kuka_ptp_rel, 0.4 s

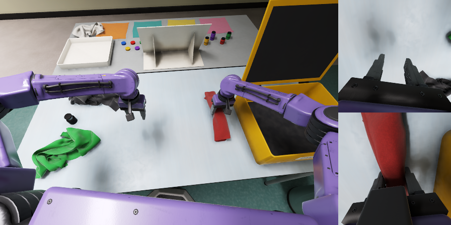R joints 82 33 71 71 -67 -78 49, 582 -210 31, 0 0 -100, 20 -98 0, 48. L joints 100 50 67 114 -65 -88 90, 450 181 141, 0 0 -100, -3 100 0, 49. Torso joints 744. Base. Head 6 57. Camera 120 7 706, 54 5 -84, 10 -100 0

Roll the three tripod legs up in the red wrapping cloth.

R: PTP_REL {A1 -1.07, A2 0.82, A3 1.66, A4 -0.83, A5 -0.52, A6 -0.82, A7 -1.15}
R: GRIP(43.7)
L: PTP_REL {A1 0.08, A2 0.02, A3 0.03, A4 0.01, A5 0.12, A6 -0.09, A7 0.00}
